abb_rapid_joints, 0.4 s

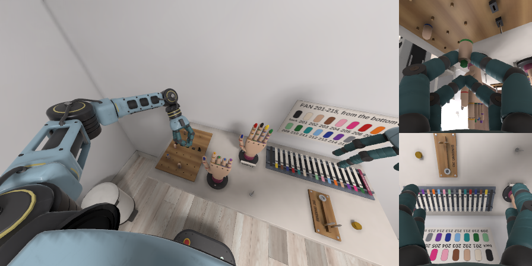R joints 113 72 -93 109 103 -106 -51, 419 -329 316, 0 0 -100, 0 100 0, 112, tips 19 -66 131, 19 66 131, -19 66 131, -19 -66 131. L joints 79 50 -93 78 -59 82 -11, 470 205 115, -32 -48 -82, 84 -54 0, 9, tips 18 12 129, 19 -14 131, -19 -5 130, -19 4 130. Torso joints 720. Base. Camera 128 26 618, 63 22 -75, 33 -94 0
T_ROB_R: MoveAbsJ [112.9,72.3,-92.7,109.4,103.1,-105.7,-51.3], vmax, fine, tool0;
T_ROB_R: g_MoveTo 111.7;
T_ROB_R: Set_thumb [18.6,-65.9,131.1];
T_ROB_R: Set_index [18.6,65.7,131.2];
T_ROB_R: Set_middle [-18.6,65.7,131.2];
T_ROB_R: Set_ring [-18.6,-65.7,131.2];
T_ROB_L: MoveAbsJ [78.8,49.8,-93.3,77.5,-59.2,82.0,-11.2], vmax, fine, tool0;
T_ROB_L: g_MoveTo 9.3;
T_ROB_L: Set_thumb [18.0,11.6,129.0];
T_ROB_L: Set_index [18.6,-14.0,130.9];
T_ROB_L: Set_middle [-18.6,-4.7,129.8];
T_ROB_L: Set_ring [-18.6,3.9,130.4];
Set_torso [719.7];
Set_base [0.0,0.0,0.0];

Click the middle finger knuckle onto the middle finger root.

T_ROB_R: MoveAbsJ [113.0,72.3,-92.7,109.3,103.2,-105.7,-51.3], vmax, fine, tool0;
T_ROB_L: MoveAbsJ [86.9,48.5,-90.0,91.8,-56.2,84.6,7.3], vmax, fine, tool0;
T_ROB_L: g_MoveTo 0.0;
T_ROB_L: Set_thumb [18.2,-21.1,106.2];
T_ROB_L: Set_index [18.6,35.1,83.9];
T_ROB_L: Set_middle [-18.6,38.0,83.5];
T_ROB_L: Set_ring [-18.6,-40.0,81.9];
Set_base [-0.1,0.0,0.0];
